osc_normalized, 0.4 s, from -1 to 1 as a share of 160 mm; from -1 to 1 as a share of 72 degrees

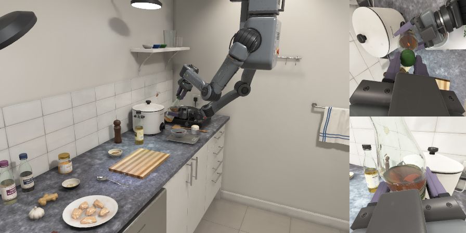R 599 -46 199, 93 34 10, 31 -92 25, 68. L 522 -38 317, 46 -10 -88, -81 36 -46, 31. Base. Camera -234 1686 708, 40 -87 -28, -91 -42 1

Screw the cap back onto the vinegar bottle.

[0.003, -0.005, -0.005, 0.003, 0.002, -0.004, -0.23, -0.004, 0.000, -0.003, 0.086, -0.014, -0.163, 1.00, 0.000, 0.000, 0.000]
